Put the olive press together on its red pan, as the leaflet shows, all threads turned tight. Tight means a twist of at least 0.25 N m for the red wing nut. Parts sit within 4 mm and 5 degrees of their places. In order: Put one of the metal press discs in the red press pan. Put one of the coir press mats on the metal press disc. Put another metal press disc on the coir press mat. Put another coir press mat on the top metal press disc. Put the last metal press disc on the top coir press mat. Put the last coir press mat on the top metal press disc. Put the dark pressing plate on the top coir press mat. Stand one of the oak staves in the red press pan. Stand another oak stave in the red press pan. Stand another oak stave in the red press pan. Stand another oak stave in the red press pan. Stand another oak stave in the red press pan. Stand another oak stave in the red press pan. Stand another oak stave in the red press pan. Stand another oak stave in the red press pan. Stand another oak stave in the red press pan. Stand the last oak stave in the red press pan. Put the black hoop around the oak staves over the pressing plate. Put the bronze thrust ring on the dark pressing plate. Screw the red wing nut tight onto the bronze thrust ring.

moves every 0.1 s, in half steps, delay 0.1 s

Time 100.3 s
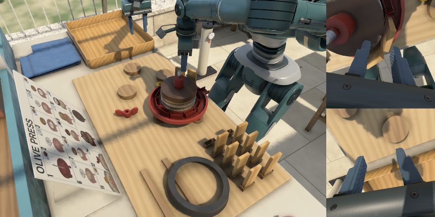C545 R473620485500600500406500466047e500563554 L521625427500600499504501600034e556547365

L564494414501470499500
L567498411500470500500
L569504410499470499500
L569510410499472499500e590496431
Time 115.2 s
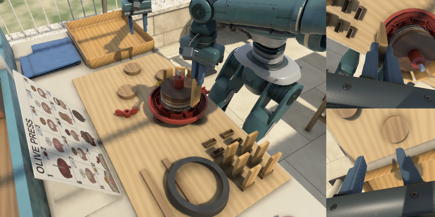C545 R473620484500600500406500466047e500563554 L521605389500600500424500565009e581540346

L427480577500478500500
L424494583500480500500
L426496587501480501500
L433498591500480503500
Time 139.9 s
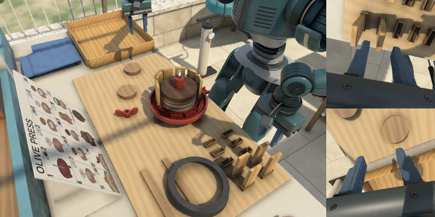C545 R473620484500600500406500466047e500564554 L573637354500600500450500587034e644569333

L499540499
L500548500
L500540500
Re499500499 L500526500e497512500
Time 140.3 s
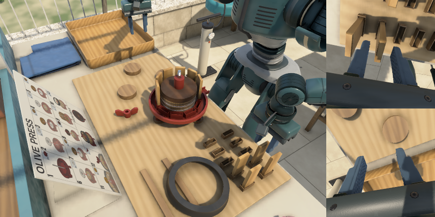C545 R473620484500600500406500466047e500564554 L573645354500600500451500587034e642570332

hold
L500504500
hold
L500500500500500500466
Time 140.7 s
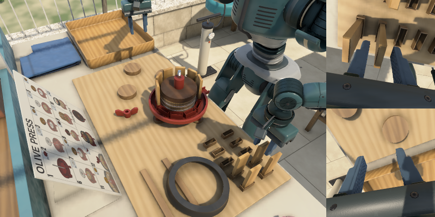C545 R473620484500600500406500466047e500564554 L573647354500600500451500587034e642571332

hold
hold
hold
hold
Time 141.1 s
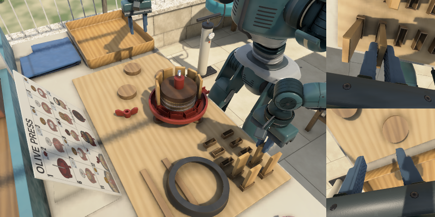C545 R473620484500600500406500466047e500564554 L573647354500600500451500587009e642571332

hold
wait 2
L500490500
L499478501
L493458510500494500500
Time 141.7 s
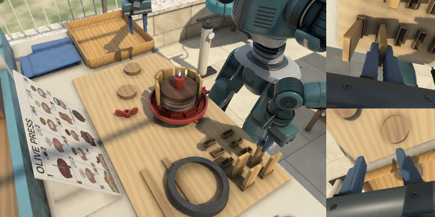C545 R473620484500600500406500466047e500564554 L573645354500600500451500587009e642571332

L486442520500488500500
L474432537501478501500
L467432552500472500500
L456446566500468500500
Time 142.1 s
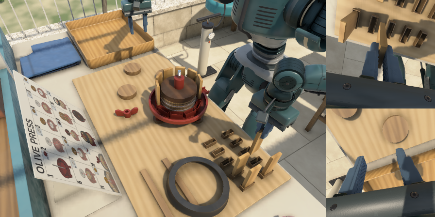C545 R473620484500600500406500466047e500564554 L568632361500600500439500579009e637567331

L448464576500468500500
L443480584501470501500e381460496
L441490589501470501500e376460505
L440494590501470501500e371462517
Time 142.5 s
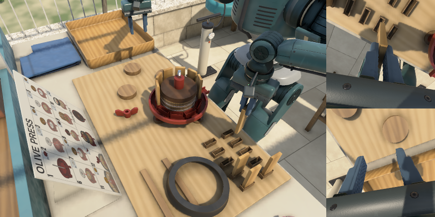C545 R473620484500600500406500466047e500563554 L557626378500600500424500565009e613559330

L440494590501470501500
L438492589501472501500
L440494584501474501500
L441498572500478500500
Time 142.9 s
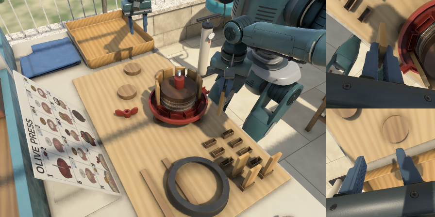C545 R473620484500600500406500466047e500564554 L545625396500600500412500548009e588554337

L444502558500484500500
L449504539
L455506525
L467506515501500501500
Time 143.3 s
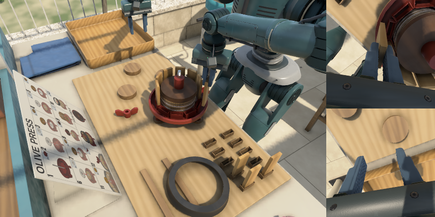C545 R473620484500600500406500466047e500564554 L534626405500600500409500542009e574554344

L479504510
L489500506
L496500501
hold
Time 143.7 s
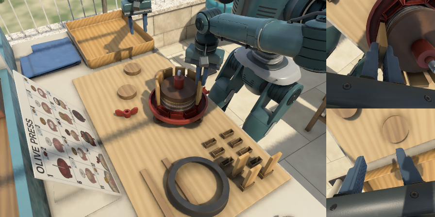C545 R473620484500600500406500466047e500564554 L531626407499600500409499542009e572555346

hold
L500504497
L500510497
L499516499500498500500
L500520500
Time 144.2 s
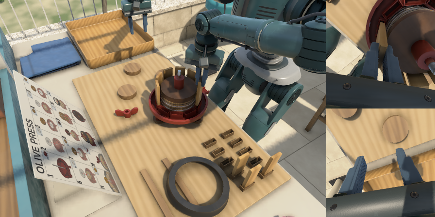C545 R473620484500600500406500466047e500564554 L531628406499600500409499541009e572556345

L500524500
L501526499
L500524500e494504503
L500520500
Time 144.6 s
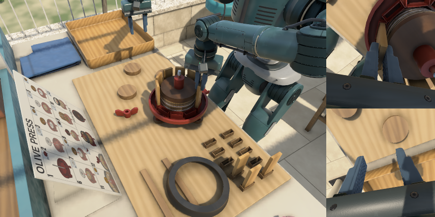C545 R473620484500600500406500466047e500564554 L531633406499600500409499541009e571558346

L500510500
hold
hold
L500500500
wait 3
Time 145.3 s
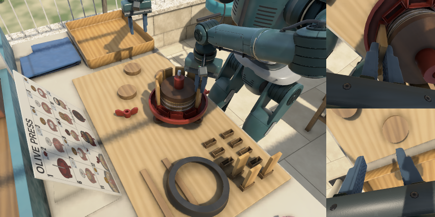C545 R473620484500600500406500466047e500563554 L531634407499600500409499541009e571558346

L500500500500500500517
hold
hold
hold
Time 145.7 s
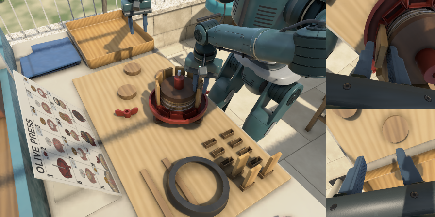C545 R473620484500600500406500466047e500563554 L531634407499600500409499541026e571558346

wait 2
L501486499
L501472496500502500500
L507458479500508500500
L517456458500514500508
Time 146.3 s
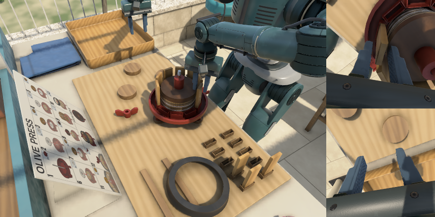C545 R473620484500600500406500466047e500563554 L531631406499600500409499542026e573556344

L527472431500520500500
L538494410499526499500
L542512397499530499500
L542520394499532499500
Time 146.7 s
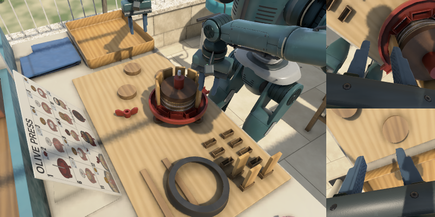C545 R473620484500600500406500466047e500563554 L537626391499600500417500556034e590557335

L543524396499532499500e599520467
L543524396499530499500e599518475
L542522394500530500500e596522484
L542522394500530500500
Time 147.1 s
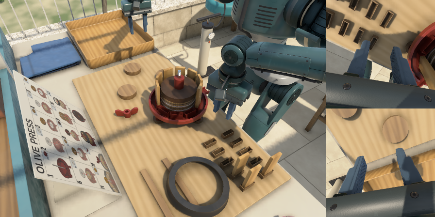C545 R473620484500600500406500466047e500563554 L546631369500600500431500572034e611561329

L540520399499530499500
L538520407499528499500
L527516428499522499500
L520510452499514499500
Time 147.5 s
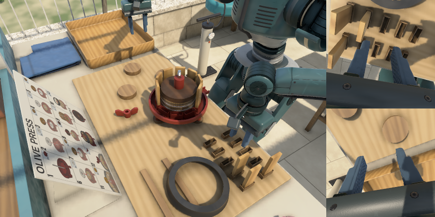C545 R473620484500600500406500466047e500563554 L554635349500600500447500585034e626566329

L509504477
L503500494500502500500
L500500500
hold
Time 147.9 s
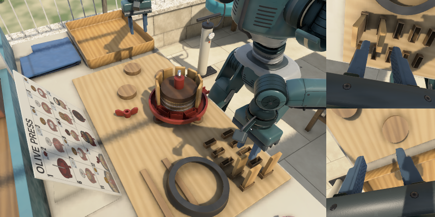C545 R473620484500600500406500466047e500563554 L556636344500600500451500587034e628567329

L500502500
L499512501
L499524501500502500500
L499538501
L499548501
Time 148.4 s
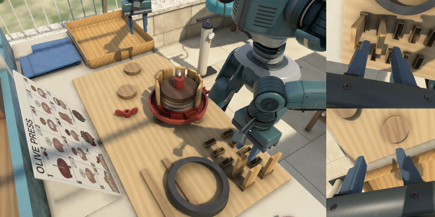C545 R473620484500600500406500466047e500563554 L556639344500600500451500587034e627568329

L500542500
L500526500e489500500
L500510500
hold
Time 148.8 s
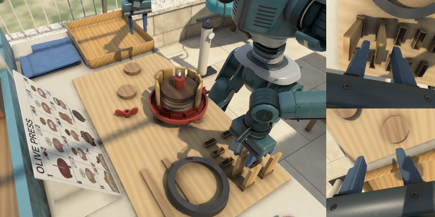C545 R473620484500600500406500466047e500563554 L556647345500600500451500587034e625568329

hold
L500500500500500500466
hold
hold
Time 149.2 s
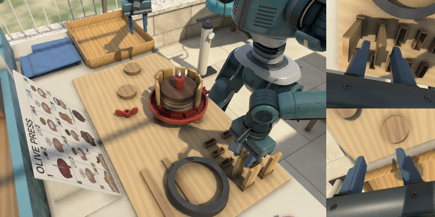C545 R473620484500600500406500466047e500563554 L556647345500600500451500587024e625568329

hold
hold
hold
hold
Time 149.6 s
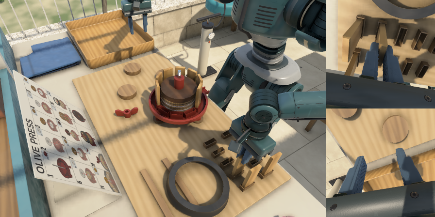C545 R473620484500600500406500466047e500563554 L555647345500600500451500587009e625568329

hold
L499490501
L499476504
L493454513
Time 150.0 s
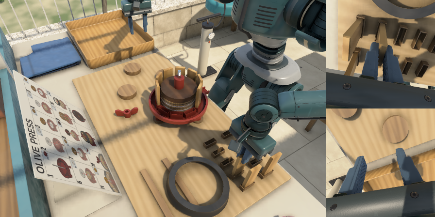C545 R473620484500600500406500466047e500563554 L555644345500600500451501587009e626568329

L484436524
L471428542
L463432559
L453450575
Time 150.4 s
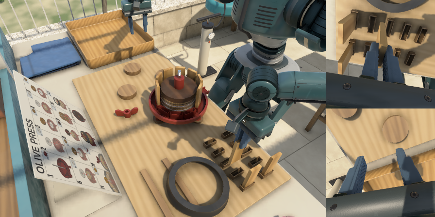C545 R473620484500600500406500466047e500563554 L550631353500600500451500587009e621564329

L446468584e417466506
L444484591
L441488594
L440492596501498501500
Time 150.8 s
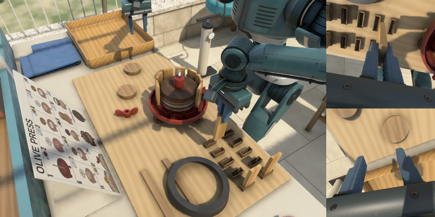C545 R473620484500600500406500466047e500563554 L539626371501600499451501587009e601558331

L440494593
L446498587e409486539
L453500577
L463502565
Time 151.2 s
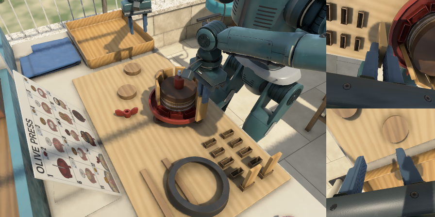C545 R473620484500600500406500466047e500564554 L528625389500600500451501587009e582555339

L470506552
L478506535
L488504523
L494502511
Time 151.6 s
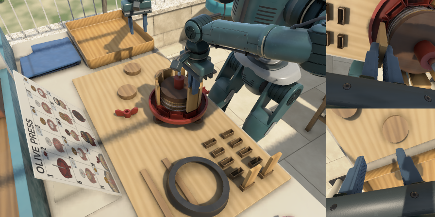C545 R473620484500600500406500466047e500563554 L523626397500600500451500587009e574556344

hold
hold
hold
L501504499
L503508500500502500500
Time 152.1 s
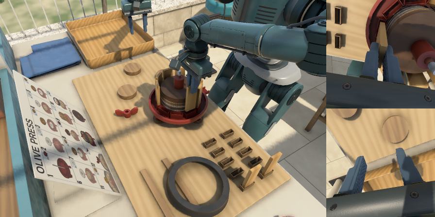C545 R473620484500600500406500466047e500563554 L523627398500600500451500587009e573556344

L503514500
L500520500
L500524500
L500526500
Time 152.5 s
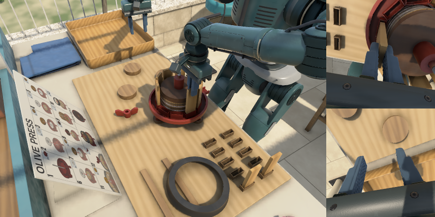C545 R473620484500600500406500466047e500564554 L523631398500600500451500587009e573558344

L500522500
L500518500
hold
hold
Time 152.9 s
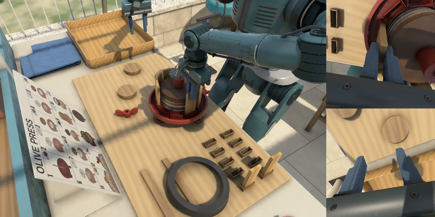C545 R473620484500600500406500466047e500563554 L523634398500600500451500587009e572560344

hold
L501502501500500500517
hold
hold
hold
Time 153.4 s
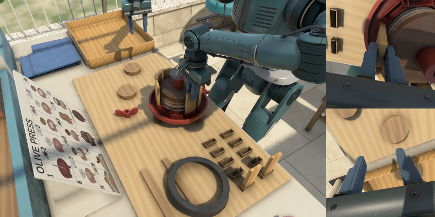C545 R473620484500600500406500466047e500564554 L523634398500600500451500587022e572560344

hold
hold
hold
hold
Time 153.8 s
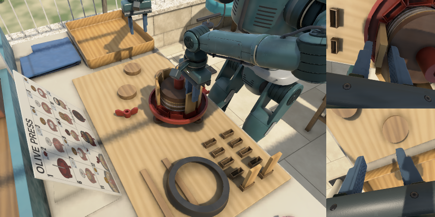C545 R473620484500600500406500466047e500564554 L523634398500600500451500587026e572560344

L501486499
L503470497
L514456486
L529454469500500500508
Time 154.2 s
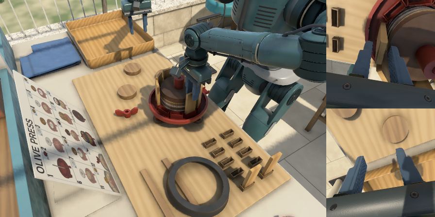C545 R473620484500600500406500466047e500564554 L524630398500600500451500587026e574557343

L551472450
L568492433e587494457
L577510424
L581516423
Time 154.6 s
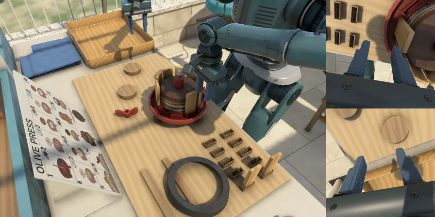C545 R473620484500600500406500466047e500563554 L535626386499600500451500587034e592556335

L581520423
L581518423499500499500
L581518423
L581518423
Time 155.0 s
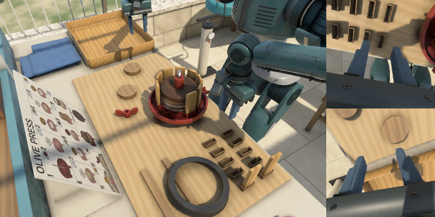C545 R473620484500600500406500466047e500563554 L552630370499600500451500587034e617562329

L583518422500498497500
L581518423
L578516426
L573516431
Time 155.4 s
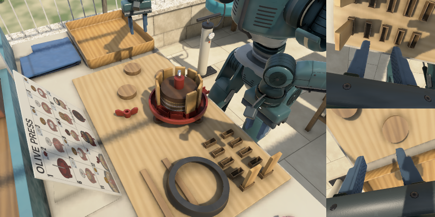C545 R473620484500600500406500466047e500563554 L568633354500600500451500587034e642570332

L556512448
L534508466
L514504483
L506502494
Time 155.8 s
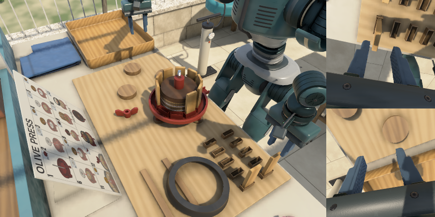C545 R473620484500600500406500466047e500563554 L578635345500600500451500587034e653573337

hold
hold
L497510500
L497524500
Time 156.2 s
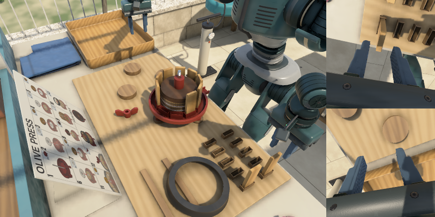C545 R473620484500600500406500466047e500563554 L579636344500600500451500587034e653573337

L499542501500502500500
L500550500
L500540500
L500526500
